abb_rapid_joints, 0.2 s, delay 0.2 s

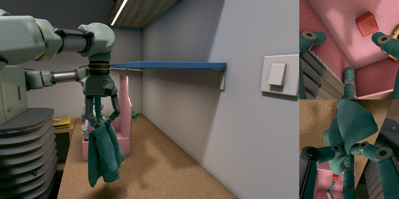R joints 118 54 -102 107 -111 118 27, 449 -297 216, 0 0 -100, -96 26 0, 3, tips 0 -12 145, 8 4 143, -7 4 143. L joints 97 18 -98 115 -117 98 70, 400 26 70, 0 0 -100, 100 8 0, 80, tips 0 48 147, 42 -23 147, -41 -24 146. Torso joints 263. Base. Camera 463 -840 385, 23 96 -17, 97 -23 1
T_ROB_R: MoveAbsJ [118.4,54.2,-101.9,106.8,-110.9,118.2,27.4], vmax, fine, tool0;
T_ROB_R: g_MoveTo 2.9;
T_ROB_R: Set_thumb [0.0,-11.9,144.7];
T_ROB_R: Set_index [7.5,3.9,143.2];
T_ROB_R: Set_middle [-7.2,3.6,143.1];
T_ROB_L: MoveAbsJ [96.7,18.4,-98.1,114.8,-116.8,98.4,70.2], vmax, fine, tool0;
T_ROB_L: g_MoveTo 80.1;
T_ROB_L: Set_thumb [0.0,48.0,146.7];
T_ROB_L: Set_index [42.1,-23.4,146.6];
T_ROB_L: Set_middle [-41.4,-24.0,146.4];
Set_torso [263.3];
Set_base [0.0,0.0,0.0];

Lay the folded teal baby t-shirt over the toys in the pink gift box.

T_ROB_R: g_MoveTo 10.8;
T_ROB_R: Set_thumb [0.0,7.2,133.0];
T_ROB_R: Set_index [-14.4,-8.2,126.3];
T_ROB_R: Set_middle [14.3,-8.3,126.3];
T_ROB_L: MoveAbsJ [96.5,18.3,-97.8,117.2,-117.3,98.7,72.7], vmax, fine, tool0;
T_ROB_L: g_MoveTo 80.4;
T_ROB_L: Set_thumb [0.0,47.7,146.8];
T_ROB_L: Set_index [41.1,-24.4,146.6];
T_ROB_L: Set_middle [-41.9,-23.6,146.1];
Set_base [-0.1,0.0,0.0];
